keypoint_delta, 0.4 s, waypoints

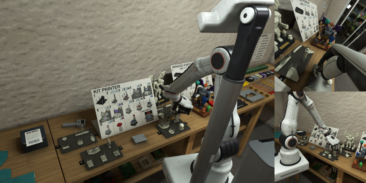R 318 780 1067, -5 98 18, 86 -5 51, 0, tips 22 51 176, 23 81 179, 9 62 98, -14 57 88, -30 57 79. Base. Camera 853, 3 51 86, 100 -6 0

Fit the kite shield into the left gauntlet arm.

R499495500501500500500500500t501516495i503483494m500500494r499501494l500502495 B500500500
